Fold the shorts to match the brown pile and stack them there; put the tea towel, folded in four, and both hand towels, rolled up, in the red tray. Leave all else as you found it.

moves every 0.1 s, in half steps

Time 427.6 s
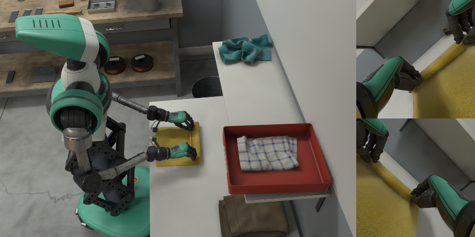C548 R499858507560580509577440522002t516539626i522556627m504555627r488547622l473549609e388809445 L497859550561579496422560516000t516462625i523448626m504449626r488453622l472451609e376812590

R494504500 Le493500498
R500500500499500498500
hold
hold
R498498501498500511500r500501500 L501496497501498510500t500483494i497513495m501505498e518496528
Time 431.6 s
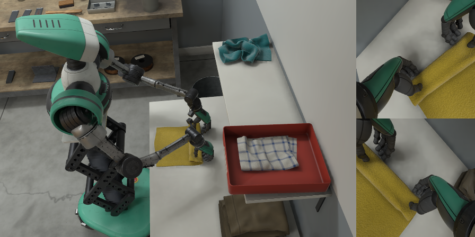C548 R509861508468595502592530525029t515525624i521569625m504569626r488569621l472571609e434798451 L509861549468595495406470517029t515475624i521431625m504431625r488431622l473429610e427798594

L500508500
R500502500500500500500
hold
hold
R496502499t500505500i500495500m500494500r500496500l500495500 L496500501t500494500i500504501m500505500r500506500l500505500
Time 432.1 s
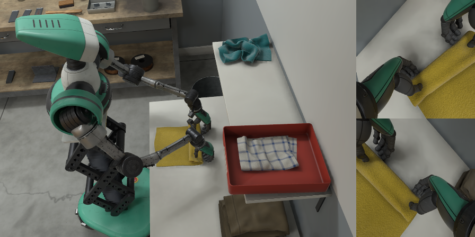C548 R510862508468595502592531525029t515525624i521569625m504569626r488569621l472571609e434798452 L509862549468595496406470517029t515475624i521431625m504431625r488431622l473429610e427798593

R493502498 L494502502
R491502499501500497500t500505500i500495500r500496500l500495500 L492500501i500504500m500505500r500506500l500505500
R491498499501500496500t500505500i500494500m500494500r500496500l500495500 L492498501499500496500t500495500i500507500m500505500r500506500l500506500
R490496497502502489500t500505500i500494500m500494500r500496500l500495500 L491496503498500488500t500495500i500507500m500505500r500506500l500506500
R490496497504502482500t500506500i500493500m500494500r500496500l500495500 L491496505497498480500t500495500m500506500r500506500l500506500
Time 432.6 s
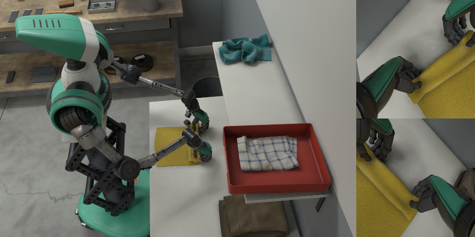C548 R508861508474596503594525525017t515529625i521562626m504561626r488562621l472563609e431799449 L508862550474596495405475517014t516468625i521439626m504439626r488441622l472438610e424800596

R488496496506502475500t500507499i500492499m500493499r500496500l500495500 L489494504495496474500t499494500i500508500m500506500r500506500l500506499
R486496496507502470500t500506499i500491499m500492499r500496500l500495500 L489494504494496470500t499494499i499508499m500506499r500506500l500506499
R488496496507502470500t500503499i500491499m500492499r500496500l500495500 L489496504497498472500t499493499i499509499m500506499r500506499l500506500
R490498497504502475500i499492499m500492499r500496500l500495500 L491498505496498476500t499496499i499510498m501507499r500506499l500505500
R495498497503502484500i499491498m500492498r500496500l500495500 L495498504496498482500t499497499r500506500l500505500
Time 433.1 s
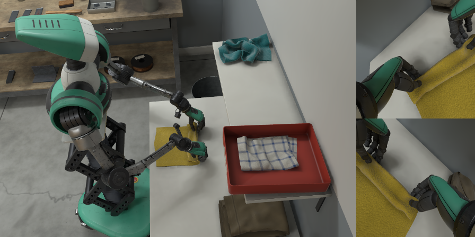C548 R506860508497600509597500523009t516530625i521555627m504554627r488556621l472555609e420802442 L506861550498600490401499515007t516467626i521444627m504445627r487449622l472447609e412804602

R497500499502500489500i499491497m500492498r500495500l500495500 L499500504498498488500i500504498m501507499l500505500
Rt500510498i500494498m501496498r500491500l500494500 Lm500508499r500503500
Rt500516496i499492497m501496497 L501500502
Rt500521494i499490496m501495496 Lt499489497i499508498m500503497
Lt500483495i499511497m500504496
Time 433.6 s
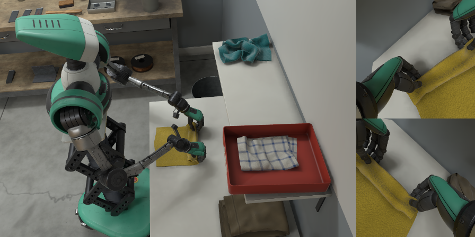C548 R506860508501599510597497523006t516532625i521553626m504552626r487548622l472549609e418803441 L506860550501599490401503515006t516468625i521446626m504447627r487453622l472451609e409805603

Rm500494497 Lt500479493i499513496m501505496
R501500497 Lt500480494
L501500502501500497500
R499496498501502496500 L499496503501498496500
R497490497499504490500 L497492505501498491500
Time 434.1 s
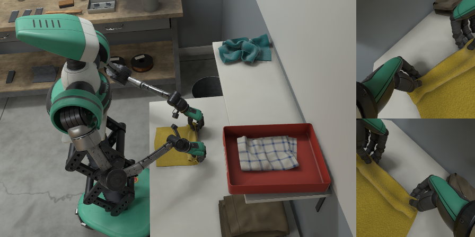C548 R506860507502599510597496523005t517532625i522553626m503552626r487548622l472549609e417803441 L506860550503599490401505514005t517467625i522447626m504447626r487453622l472451609e408805603

R492484496499504485500 L493486504502496487500
R490482497499504484500 L489482506504496482500
R487480498497502480500 L487480504504498482500
R482480498497502480500 L484480503504498482500
R480486496498500482500 L482486504504498482500
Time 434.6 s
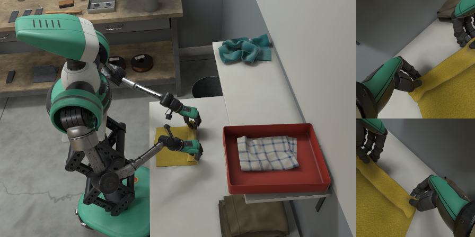C548 R503855507519598509596479520005t517533625i522554626m503552626r487547622l472549609e409805439 L503855550520598493403521512004t517466625i522447626m504447627r487453622l472451609e401807604

R478494497498500482500 L478496503504498482500t500481494m500507497
R476500498496500482500e464504493 L476500504504498482500
R476502498497500484500e465504495 L476500504505500484500
R484500497499500490500e475502496 L484500503503500490500
R493500498 L495500504501500496500i498513495
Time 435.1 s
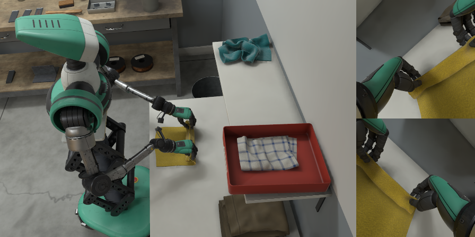C548 R498854507531595508592468521005t517534625i522554627m503552626r487547622l472549609e400806437 L498855550532595495406532513004t517466625i522446627m504446627r487453622l472451609e391809604

hold
hold
hold
R495500497499500496500 L497500503501500497500
R490500497498500494500 L491502503503498495500
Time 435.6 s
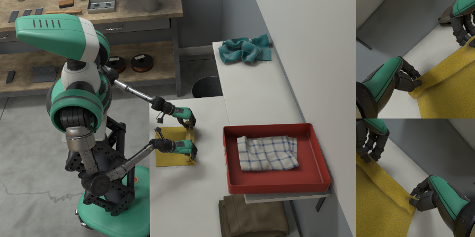C548 R497855507533594507592467521005t517534625i522554627m503552626r487547622l472549609e400806437 L497855550533594495407533513004t517465625i522446627m504446627r487453622l472451609e390809604

R485504499499500490500 L484504501503498490500e478502499
R481504500498500488500 L481506500502500489500e472502497
R477506499498500488500 L479506501502500489500e466504493
R477504499498500488500 L478504503502500489500
R477506499498500488500m501493497 L477506501502500489500
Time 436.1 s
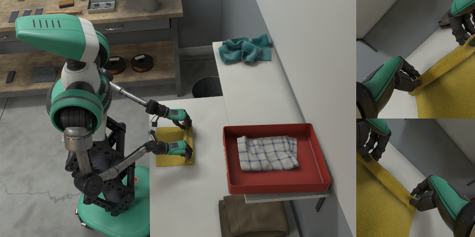C548 R493856507541591506589459521005t517534625i522555627m503552626r487547622l472549609e392807439 L493856549541591497410541513004t517465625i522446627m504446627r487453622l472451609e382810602

R478506499499500490500 L479508501502500489500
R478508497501500489500 L479508501502500489500
R478506499501500489500 L477510501503500490500
R478508499499500490500 L477510501501500491500
R480508498499500490500 L480510503501500491500
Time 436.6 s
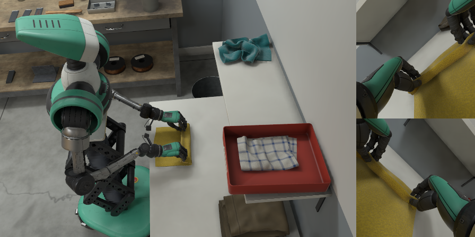C548 R487858506550586505584450522005t517534625i522555627m503553627r487547622l472549609e382807441 L487858549550586498415550515004t517465625i522446627m504446627r487453622l472451609e372810598

R483508499500500494500 L484508501502500493500
R487506500501498496500 L488506502503500495500
R493504498 L494506502
hold
hold
hold
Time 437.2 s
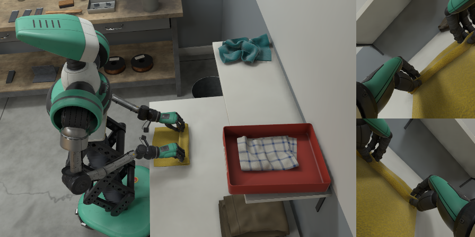C548 R485859506553585506582447522004t517534625i522555627m503553627r487547622l472549609e378807442 L485859549553585499416552516004t517465625i522446627m504446627r487453622l472451609e368810595

R500500500499502509500t499514495i498489496m501495497r500502500l500502500 L498500501501498508500t500485495i499511496m500506497r500498500l500498500
R498500501496504518500t499504498i499499499m501504498r499511501l498510501 L497498497502496518500t499495497i500500499m500497498r499489501l499490501
R496498501496504525500t498493500i499509499m501513499r500515501l499517501 L497498497502498525500t498507499i499489499m500491498r499481500l499480501
R496496501499502528500t498489500i500514499r500519501l500518500 L497498499499498528500t498511500i499486499m501486499r500481500l501479500
R496496501500500530500t498488500i500514498m500514499r501511499l501511499 L497496499498498530500t498512500i499486498m501486499r501487499
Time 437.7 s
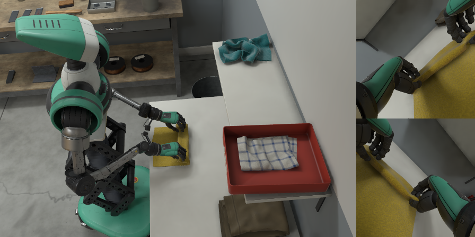C548 R483859506538592503590462521018t516529624i521563626m504563626r487561622l471564610e384807439 L483859549539592500409538514017t516470624i521437626m504438625r486436622l471434610e374810600

R496494501500500530500t499493500i500511498m500508499r500508499l501507499 L497492497498500530500m500492500r501493499
R497492499501502529500t500498500i500503500m500504500r500504499l501505499 L499492496497500528500t500503500i500497500e543496521
R500492500501502529500t500501500 L501492497497500528500i500501500r500499500
R504490501501500529500i500498501l500502500e548494492 L504490499497500528500t500499500
R507488502501500527500 L506488498496502527500i500501500
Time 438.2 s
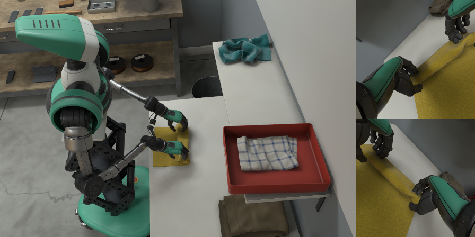C548 R482857506512599503597487521032t515524624i521571625m504570625r487570621l473572609e394806436 L482858548513599498402513513032t515477625i521430625m504430625r487430621l473428610e385809605

R506490500501500516500i500499500 L506490498498500518500
L502496499498500507500
hold
R498498501500500500500
hold
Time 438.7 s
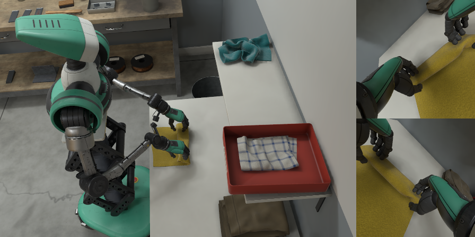C548 R482856506505600504598495521031t515524624i521570625m504570625r487570621l472572609e398805436 L482857548505600496401505513031t515476624i521430625m504430625r487430621l473428610e388809605

hold
R508488499501500508500 L507488502499500509500
R516478499501500516500 L516476503497500516500
R525478500501498523500 L524476502496500520500
R530486500501498523500 L530486500498502524500
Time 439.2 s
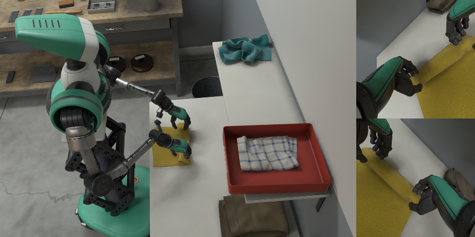C548 R485853507494600504597505522031t515524624i521570625m504570625r487570621l472572609e404805437 L485854548495600495401496513031t515476624i521430625m504430625r487430621l473428610e394808604

R534494499499500523500 L532494500498502526500
R532500500499500523500 L532498500499502522500
R520500502501498515500 L519498500500502513500
hold
hold
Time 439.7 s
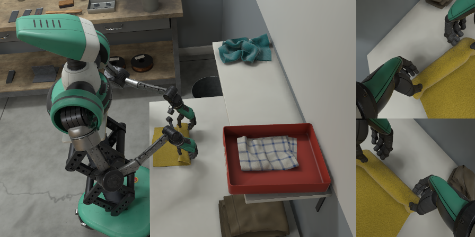C548 R490853507479598504595520523031t515524624i521570625m504570625r487570621l472572609e413805442 L490853548480598494403481515031t515476624i521430625m504430625r487430621l473428610e405807601

L498500501
hold
R506502500499500503500 L506504500499500503500
R511506501500500506500 L511506501498500507500
R515510501499500511500 L515510499499500511500
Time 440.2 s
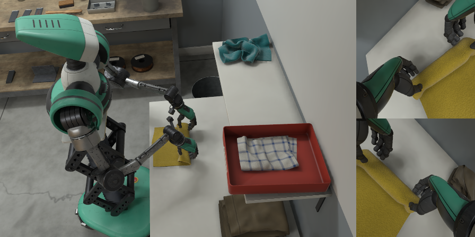C548 R491853507477597504595521523031t515524624i521570625m504570625r487570621l472572609e415805443 L491854548478597494403479515031t515476624i521430625m504430625r487430621l473428610e406807600

R517514501498500513500 L516514499502502512500
R516518503498498511500 L515518499502502512500
R513522500498498511500 L513520500502502512500
R506522500499500509500 L508522497501500510500
R503520501498500507500 L502522499500500506500
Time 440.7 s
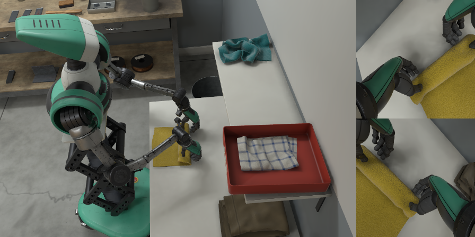C548 R494858507467594502592532523031t515524624i521570625m504570625r487570621l472572609e421804447 L494859548467594495407468515031t515476624i521430625m504430625r487430621l473428610e413805596

R500518500 L500518500499500504500
R500514500 L500512500
R500508500500500500500 L500506500
hold
hold
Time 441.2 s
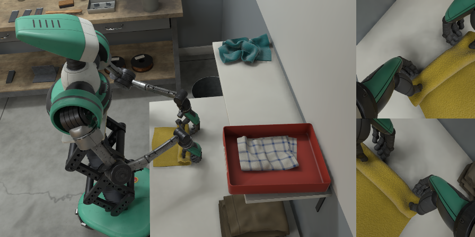C548 R494861507465594501591534523031t515524624i521570625m504570625r487570621l472572609e421804449 L494861548465594495407466516031t515476624i521430625m504430625r487430621l473428610e414805595

R497502499t500502500i500497500m500497500r500498500l500497500 L496502501t500497500i500503500m500503500r500503500l500502500
R493502498t500505500i500495500m500495500r500495500l500495500 L494500502t500495500i500505500m500505500r500505500l500504500
R493500498i500495500m500495500l500495500 L492498501501500497500m500505500l500505500
R493498498501500496500t500504500i500494500m500495500r500495500l500495500 L492498501501500496500t500495500i500505500m500505500r500505500l500505500
R491498499502502489500t500504500i500494500m500495500r500495500l500495500 L492498503499500490500t500496500i500505500m500505500r500505500l500506500
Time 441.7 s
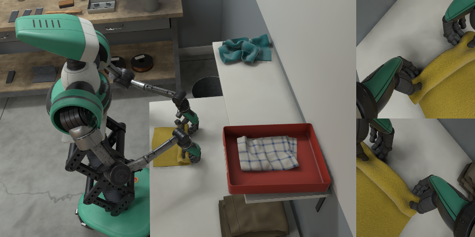C548 R493861507466594502592533523022t515528624i521565626m504565626r487565621l472567609e420804448 L493861549466594496407467515022t515472624i521435625m504435625r487435621l473433610e413806596

R491496499505502484500t500504500i500494500m500494500r500495500l500495500 L493496504497498484500t500496500i500505500m500505500r500505500l500506500
R489494498505502477500t500504500i500494500m500494500r500495500l500495500 L489496506496496476500t499496500i500505500m500505500r500505500l500506500
R489494498505502471500t500505500i500493500m500494500r500495500l500495500 L489494504496496470500t499496500i500506500m500505500r500505500l500506500
R489496498505502471500t500505500i500493500m500494500r500495500l500495500 L489494504497498472500t499496500i500506500m500506500r500505500l500506500
R491496499506502475500t500506500i500492499m500493499r500495500l500495500 L492494503498498475500t499495500i500507500m500506500r500505500l500506500
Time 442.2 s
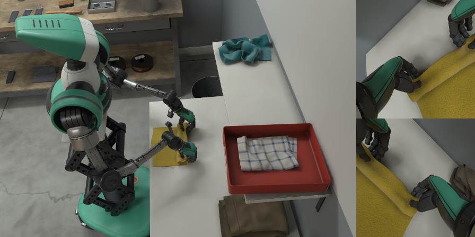C548 R492860507484599506596514523012t515531625i521558626m504559627r487558621l472560609e410806442 L491860549485599492402486514010t516467625i521441626m504442626r487442622l472441610e401808601

R495498497504502482500t500507499i500491498m500492498r500495500l500495500 L496498501497498480500t499495500i500507500m500506500r500505500l500506500
R497500499504500486500t500503499i500491498m500491498r500495500l500495500 L498498501497498484500t499494500i500509499m500507500r500505500l500506499
R498500501501500491500t500507498i499495498m500495497r500493500l500493500 Lt500492499i500510497m500507499r500505500l500506499
R500500500t500513497i499493498m501494497 Lt500493498i500507498m501504498r500506500
R500502500t500520495i498491497m501493496 Lt500486496i499510497m501505497
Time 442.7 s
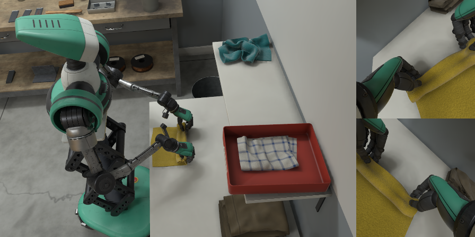C548 R491859507498600509598500522008t516531625i521551626m503556627r487550622l472551609e405806440 L491859549498600490401499513004t515466626i522447626m503448627r487450622l472450609e396809602

Rt501521493i499492496m501492496 Lt501481494i498512496m501506497
Ri499491496 Lt501479493i498513495m500507497
Rt500519494i499489496m500491496
hold
Rm501491496 L501500502501500497500
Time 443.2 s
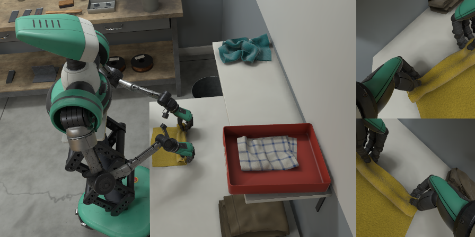C548 R491859507498600509598500522005t517535625i521553626m503556627r487549622l472549609e405806440 L491859549498600490401499513002t515466626i521449626m503449627r487453622l472452609e396809602

R504498499499500498500 L503500501
R506496500 L505498503501500497500
R513494500501500496500 L513496502501500496500
R519494500500500494500 L520494502500500494500
R525496500500500494500 L524496502
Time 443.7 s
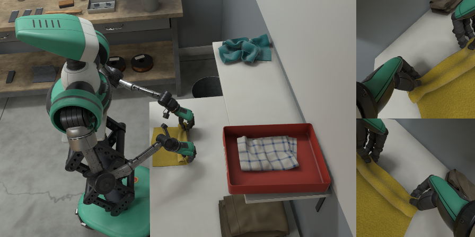C548 R494858507501600509598497522005t517535625i521553626m504556627r487549622l472549609e405806440 L494858549502600491401503513002t515466626i521449626m503449627r487453622l472452609e397809602

R528498501 L526498502501500496500
R532500500501502496500 L532498502
R536500500 L534500501499500496500
R539498502 L539498502
R540498501499500496500 L541500503501500497500
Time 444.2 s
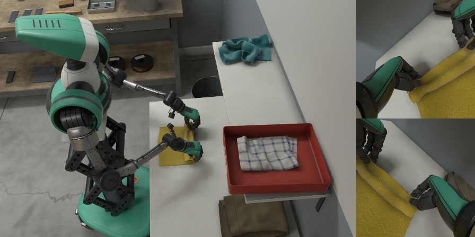C548 R503858507503599510598495521005t517535625i521553626m504556627r487549622l472549609e411806443 L502858550504599491401505513002t515466626i521449626m503449627r487453622l472452609e403808600

R545500502 L547498503501500496500
R551500500501500496500 L549498500
R553498501 L551500502499500496500
R556500502e544488517 L556500502
R560500503499500496500 L560500503501500496500
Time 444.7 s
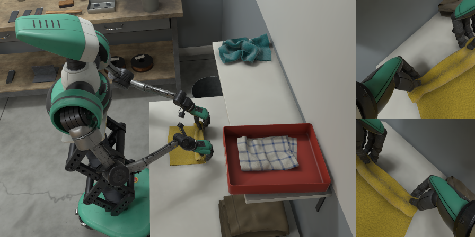C548 R516858508506599510598492521005t517535625i521553626m504556627r487549622l472549609e420804448 L516858551507599490401508513002t515465626i521449626m503449627r487453622l472452609e413806596

R562498502 L560498503
R553498501501500496500 L551498502
R539500502 L539498502
R521500499 L520500502
R506498500 L504500501501500497500
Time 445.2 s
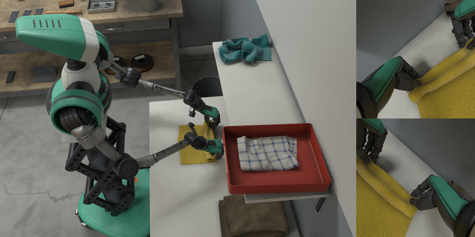C548 R529858509508599510597490521005t517535625i521553626m504556627r487549622l472549609e429801454 L528858552508599491401509513002t515465626i521449626m503449627r487453622l472452609e423801591

hold
hold
R496496499501502496500 L498496501501500496500
R494492500499502492500 L494490500499498492500
R489488499498500488500 L489486499500498487500
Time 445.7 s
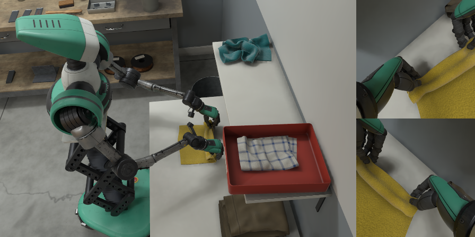C548 R528857509510599510597488520005t517535625i521553626m504556627r487549622l472549609e427802453 L528858551511599491401512512002t515465626i521449626m503449627r487453622l472452609e421803592

R483482499499500485500 L484484501501498485500
R478484499499500484500 L479486501503500484500
R477488499498500482500 L477488501504500482500e463514515
R477494499498500482500 L477494501504498482500
R475500500499500484500 L477500499503500484500
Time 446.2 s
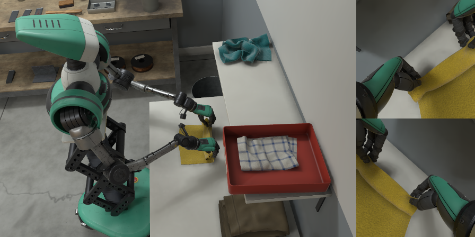C548 R523853508526596509594473520004t517535625i521553626m504556627r487549622l472549609e418806450 L523854551527596494405528512001t515465626i521449626m503449627r487453622l472452609e411807595

R475502500497500484500 L474502498503500484500
R475502500497500484500 L475502500503500484500
R475502500497500486500 L475502500504500486500
R475502500497500486500 L475502500504500486500
R474504498497500486500 L475504500502500487500
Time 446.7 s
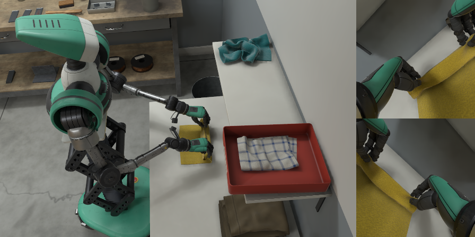C548 R518854508538592507590461521004t517535625i521553626m504556627r487549622l472549609e407809450 L517854551539592496409539513001t515465626i521449626m503449627r487453622l472452609e400810593

R474506498500500487500 L477506499502500489500
R477508499501500489500e465508503 L477508499502500489500e466508493
R477508499499500490500 L477510499502500489500e469506496
R477510499499500490500 L477510499503500490500e469504496
R477510499499498490500 L477508499501500491500e471504495
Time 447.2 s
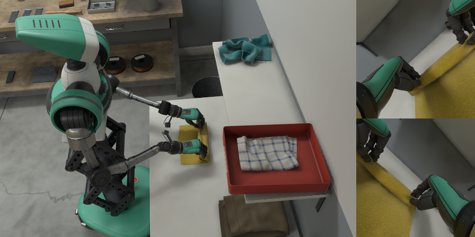C548 R511855508549587506585451521004t517535625i521553626m504556627r487548622l472549609e397811452 L511856550549587498414549514001t515465626i521449626m503449627r487453622l472452609e391812592

R477510499499498492500 L477510499501500491500e472504493
R478510499499500492500 L478512499502500493500e474502492
R482508498 L483510499500500494500e479500494
R487508500499500496500 L487508500501500496500
R494504500
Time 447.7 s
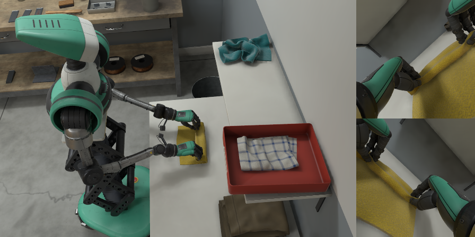C548 R506857507554584506582447522004t517536625i521553626m504556627r487548622l472549609e389812456 L506858550554584498417554515001t515465626i521449626m503449627r487453622l472452609e385813590

L498502501
hold
hold
R498498501498502511500 L499498498501500510500l500499500
R496498501497502522500t499510496i500496498m500497497r500505500l499505501 L497498497503498522500t501488496i500503499m501500498r500494500l499494501
R496498501496502527500t498498499i500508500m500507499r499517502l498513501 L497498497501498529500t500501498i500491500m501489500r499483502l499485502
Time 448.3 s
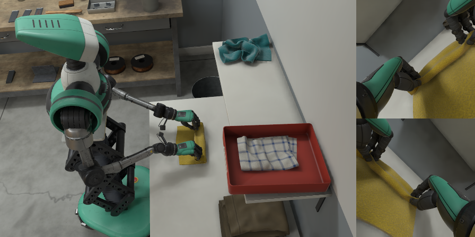C548 R505858508548588504585453522004t517535625i521554627m504556627r487549622l472550609e392812452 L505858550548588500413548514002t515465626i521449626m503448627r487452622l472450609e388812594

R497498499497502528500t498489500i500514500m500509498r500518500l499520501 L497498497500500530500t500510499i500487500m501486500r500476502l500479501
R496496499500502530500t498487500i500516499m500512499l500516500 L495496497499500528500t499512499i500483500m501482500r500484500l501484500
R496494501501500529500t499488500i500514498m500510499r501507498l501509499 L497492497497500528500t499512500i500483499m500489499r501490499l501493499
R498492501501500529500t500495500i500506499m500506500r501506499l501506499 L499492498497500528500t500505500i500492499r501497498l501495499
R502490499501500529500t500499500i500501500m500501500l501504499 L501490497497500528500i500498499m500499499
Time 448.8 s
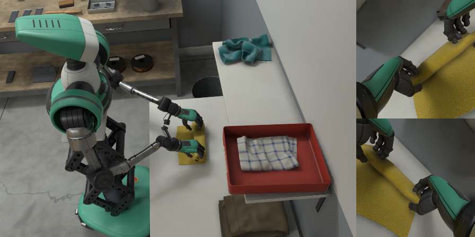C548 R503857508523597503595477521034t515522624i521572625m504571625r487568621l472570610e402809447 L503858549523597499404523513034t515477624i521428625m504429625r487429622l472430610e398809600

R504490501501500529500t500501500 L504490499496500531500e545488508
R506490500501500527500 L506488498497500528500i500501500e546486505
R504492501499500517500 L504492499498500518500e528492501
R503494501500500506500
hold
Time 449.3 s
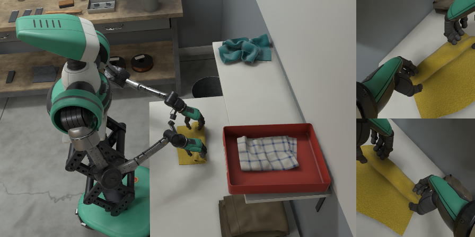C548 R503856508504600504598495522032t515523624i521571625m504570625r488571621l473573609e410808447 L503856549504600497401505513033t515477624i521429625m504429625r488429621l473427609e406807601

L500496500
hold
R500500500
hold
R504492499501500504500 L504492501499500504500
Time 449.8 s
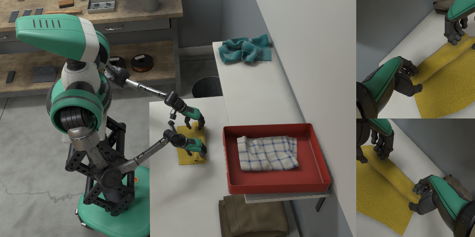C548 R503855508505600504598495522032t515523624i521571625m504570625r488571621l473573609e410808447 L503856549505600496401505513033t515477624i521429625m504429625r488429621l473427609e406807601

R515478499502500512500 L513480502498500511500
R525474498501500521500 L524474502498502520500
R534482499500500525500 L530482502498502526500
R536492500501500527500 L532490500498502526500
R535496503500498525500 L531496498498502526500
